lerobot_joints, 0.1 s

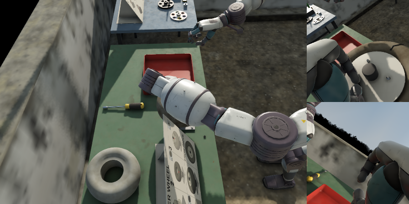R joints 131 80 -120 130 3 -35 89, 694 -289 260, 54 15 -82, 80 21 57, 5, tips 24 40 133, 27 77 135, 9 54 93. L joints 111 21 -89 60 121 -80 -69, 806 4 170, -14 7 -99, 30 95 2, 0, tips 24 -44 133, 28 -69 135, 9 -54 82. Torso joints 423. Base. Camera 840 686 1043, 5 -60 -80, -100 -3 -4
{"right_j1.pos": 131.3, "right_j2.pos": 79.8, "right_j3.pos": -119.6, "right_j4.pos": 130.3, "right_j5.pos": 2.6, "right_j6.pos": -34.7, "right_j7.pos": 89.0, "right_grip.pos": 5, "right_thumb_x.pos": 24.0, "right_thumb_y.pos": 39.7, "right_thumb_z.pos": 133.2, "right_index_x.pos": 26.6, "right_index_y.pos": 77.1, "right_index_z.pos": 135.4, "right_middle_x.pos": 8.8, "right_middle_y.pos": 54.0, "right_middle_z.pos": 93.0, "left_j1.pos": 111.1, "left_j2.pos": 20.7, "left_j3.pos": -88.6, "left_j4.pos": 60.4, "left_j5.pos": 121.2, "left_j6.pos": -80.3, "left_j7.pos": -69.3, "left_grip.pos": 0, "left_thumb_x.pos": 23.9, "left_thumb_y.pos": -44.2, "left_thumb_z.pos": 132.6, "left_index_x.pos": 27.7, "left_index_y.pos": -68.5, "left_index_z.pos": 135.1, "left_middle_x.pos": 8.6, "left_middle_y.pos": -53.8, "left_middle_z.pos": 82.5, "t1.pos": 423.0, "forward.pos": 0.0, "left.pos": 0.0, "turn_left.pos": 0.0}

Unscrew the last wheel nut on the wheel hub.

{"right_j1.pos": 131.2, "right_j2.pos": 79.7, "right_j3.pos": -119.7, "right_j4.pos": 130.2, "right_j5.pos": 2.5, "right_j6.pos": -34.7, "right_j7.pos": 89.1, "right_grip.pos": 5, "right_thumb_x.pos": 24.0, "right_thumb_y.pos": 39.7, "right_thumb_z.pos": 133.2, "right_index_x.pos": 26.6, "right_index_y.pos": 77.1, "right_index_z.pos": 135.4, "right_middle_x.pos": 8.8, "right_middle_y.pos": 54.0, "right_middle_z.pos": 93.1, "left_j1.pos": 112.1, "left_j2.pos": 28.5, "left_j3.pos": -91.5, "left_j4.pos": 73.1, "left_j5.pos": 117.4, "left_j6.pos": -62.0, "left_j7.pos": -45.4, "left_grip.pos": 0, "left_thumb_x.pos": 25.0, "left_thumb_y.pos": -53.3, "left_thumb_z.pos": 128.7, "left_index_x.pos": 28.9, "left_index_y.pos": -59.6, "left_index_z.pos": 130.3, "left_middle_x.pos": 8.6, "left_middle_y.pos": -54.3, "left_middle_z.pos": 79.5, "t1.pos": 423.7, "forward.pos": 0.0, "left.pos": 0.0, "turn_left.pos": 0.0}
